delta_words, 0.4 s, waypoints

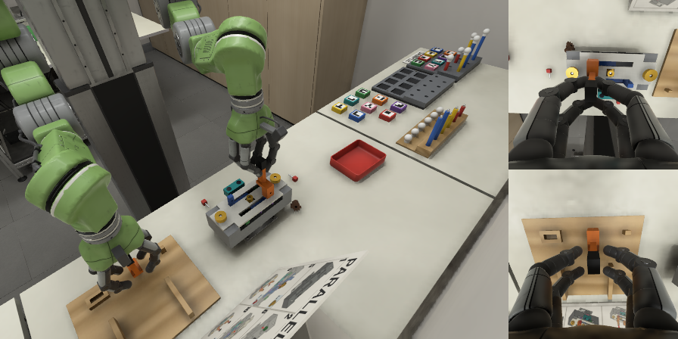R -262 509 265, -5 100 6, 75 0 66, 29, tips 19 -23 147, 18 23 146, -18 23 146, -18 -22 147. L -21 430 456, 4 100 -2, -75 2 -66, 4, tips 18 7 146, 18 -12 146, -18 -5 145, -18 5 145. Base. Camera 582, -4 69 72, 100 6 0

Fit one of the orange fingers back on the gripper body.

R down 1 close 9t500505500i500495500m500496500r500505500 L down 2 away 2 tipaway 0 close 4t500495497i500509496m500508497r500492497 B501500499
